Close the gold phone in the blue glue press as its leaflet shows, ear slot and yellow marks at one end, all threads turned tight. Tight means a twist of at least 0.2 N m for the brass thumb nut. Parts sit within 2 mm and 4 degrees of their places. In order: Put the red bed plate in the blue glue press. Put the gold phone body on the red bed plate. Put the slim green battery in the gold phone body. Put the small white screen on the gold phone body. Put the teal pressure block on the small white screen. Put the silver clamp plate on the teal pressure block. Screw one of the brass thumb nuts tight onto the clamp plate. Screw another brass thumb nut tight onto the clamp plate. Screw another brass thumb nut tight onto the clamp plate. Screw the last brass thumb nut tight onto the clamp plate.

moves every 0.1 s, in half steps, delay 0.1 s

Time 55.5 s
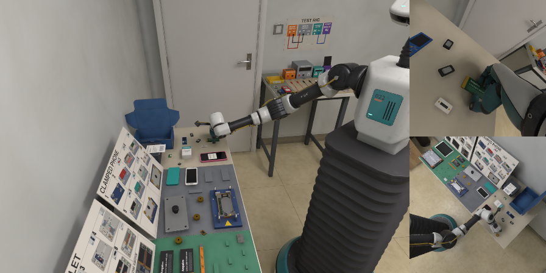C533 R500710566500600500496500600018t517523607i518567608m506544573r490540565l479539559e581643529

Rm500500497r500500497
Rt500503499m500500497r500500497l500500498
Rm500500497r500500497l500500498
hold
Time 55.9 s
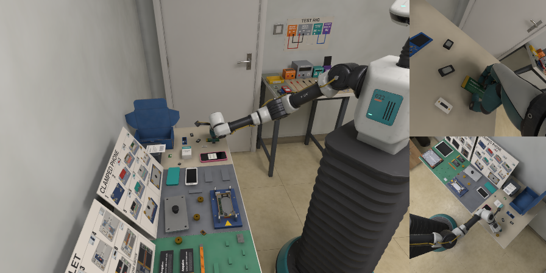C533 R500710566500600500496500600017t517524607i518568608m506544569r490540561l479539555e581643529

R502490499m500500497r500501498l500501498
R502468499
R503438497
R504414486500496500500m500501499r500501499l500501499
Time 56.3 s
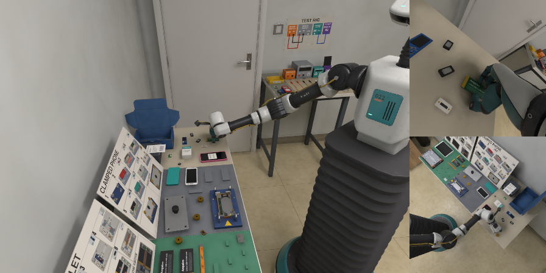C533 R500707566500600500496500600017t518524607i518568608m506544565r490541559l479540553e582641533

R505406472500490500500
R508426438499478498500
R511454407499468498500
R512482387499462498500
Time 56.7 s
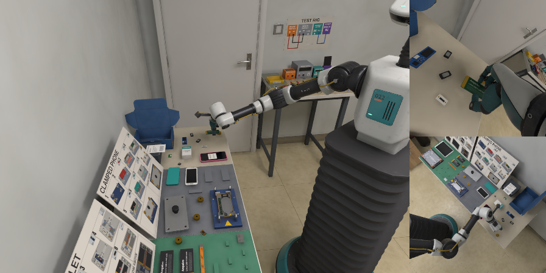C533 R500693561499600501489499599018t518524607i518568608m506545565r490542558l478541552e585633543

R511492383499458498500
R511500380499458498500
R513498382500458500500
R511498380500458500500
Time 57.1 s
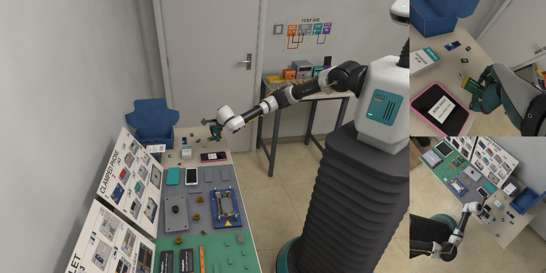C533 R503691536500600500460500592018t518523607i518568608m506545565r490542558l478541552e590640541

R513498382500458500500
R511500383499460498500
R511500383499460498500
R510500382500458500500
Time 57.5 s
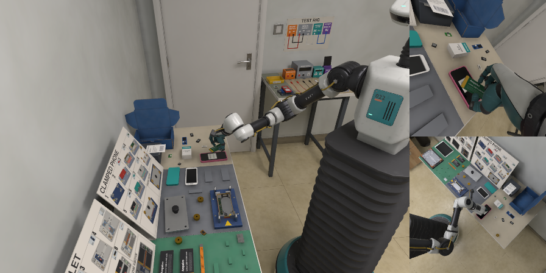C533 R504691516500600501439500579018t518523607i518568608m506545565r490542558l478541552e593649532

R511498383498458501500
R512498385498458501500
R512498385500458500500
R511500383500460500500
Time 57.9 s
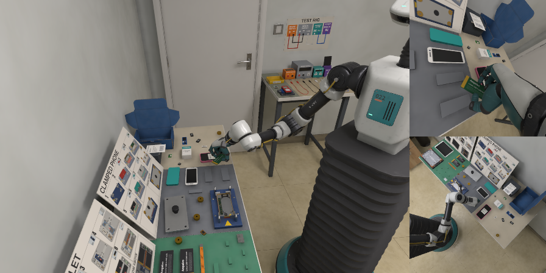C533 R507691491500600500417500555018t518523607i518568608m506545565r490542558l478541552e598663511

R511500383500460500500
R511500383498458501500
R512498385498458501500
R512498385499458498500
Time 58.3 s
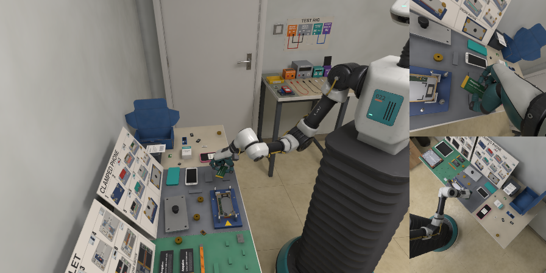C533 R508692468500600501405500530018t518523607i518568608m506545565r490542558l478541552e602668492

R512498385499460498500
R512500387500460500500
R511504396498464501500
R510518418498470501500
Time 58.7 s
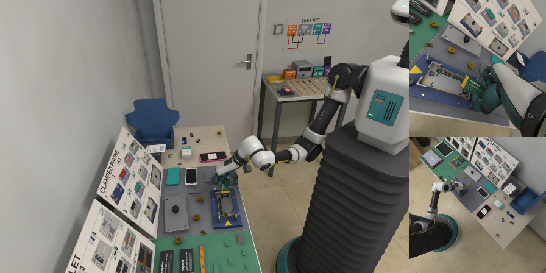C533 R510692448500600501400500507018t518523607i518568608m506545565r490542558l478541552e604668479

R506534445498480501500
R506538474500490500500
R504528492
R504514499
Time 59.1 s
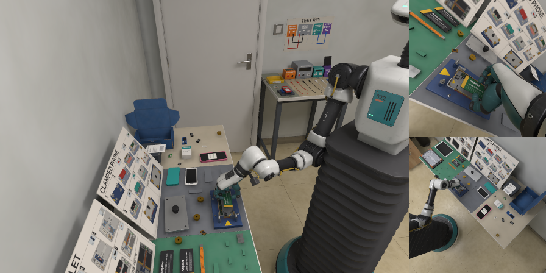C533 R511698436500600501400500491018t518523607i518568608m506545565r490542558l478541552e606668471

hold
Rt499504497i500494498r499501499
R502496499
hold
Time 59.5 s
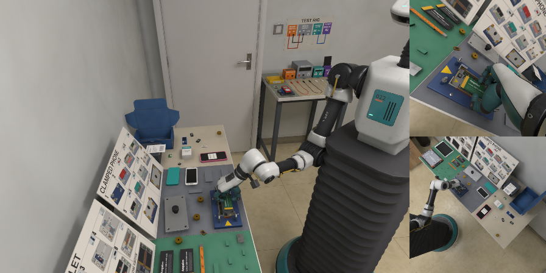C533 R511700436500600501400500491018t518524607i517568609m506545565r490542557l478541552e607668472

hold
hold
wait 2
R501496502
hold
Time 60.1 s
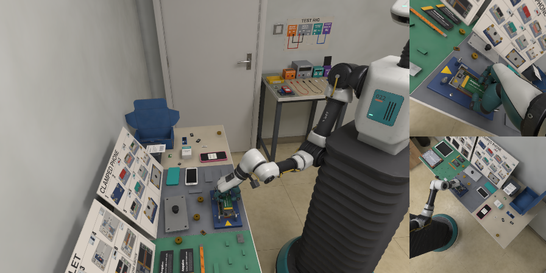C533 R511700436500600500400500491018t518524607i517568609m506545565r489542557l478541552e606668472

hold
hold
R500498500494496505500
R498502501488494510500t498503498
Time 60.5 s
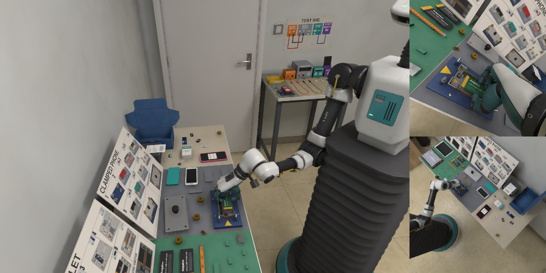C533 R511700436499600499400499490018t518524607i517568609m506545565r489542557l478541552e607668472

R498510501489494509500
R500514503494496505500
R500514500
R502510499
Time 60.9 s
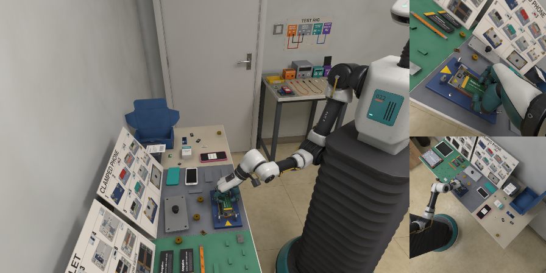C533 R510703437495600494401494488018t516524607i517568609m506545565r489542557l478541552e608669476

hold
hold
hold
Rt500501500i501496499
R502498499t501500500i500499500
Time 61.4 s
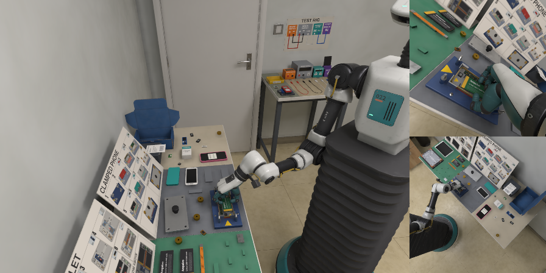C533 R510703436495600494401494488018t516524607i517568609m506545565r489542557l478541552e608669476

Rt500498500i500502500
Rt499495500i499504500
hold
hold
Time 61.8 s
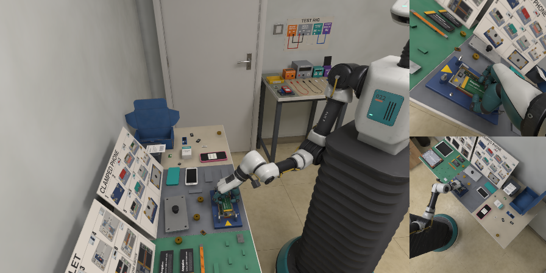C533 R510704436495600494401494488023t516521606i516572609m506545565r489542557l478541552e608669476

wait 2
R503486500502500499500
R502466499505500496500
R500446497506500495500t501501500i500501499m500499502r500499502l500500501
R500438497506500495500m500499505r500499504l500500503
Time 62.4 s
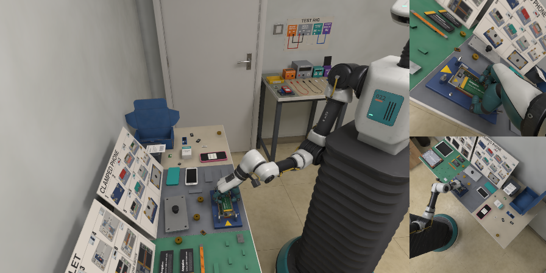C533 R510700436497600496401496488024t516519607i516572609m506545565r490542557l478541552e606668475

R502448499506500495500i500500499m500500506l500500503
R502462499505500496500t500501500m500500506l501498505
R502478499m500500504r500500502l501498503
Rm500499503l500500502
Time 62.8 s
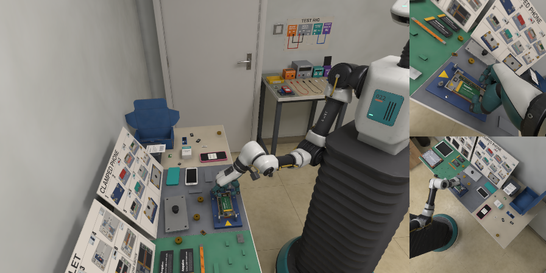C533 R510692436500600499401499487023t516521607i516573608m506544571r490541561l478540556e604667472

Rr500500502l500500502
Rm500500501r500500502
Rr500500502
Rr500500502
hold
Rr500499501l501500500
